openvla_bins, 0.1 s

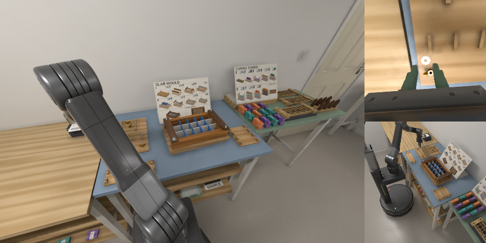R -441 118 779, 0 78 62, 97 -16 21, 30. Base. Camera 1491, 0 -78 -62

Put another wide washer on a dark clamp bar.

129 131 131 128 128 128 71 128 128 128
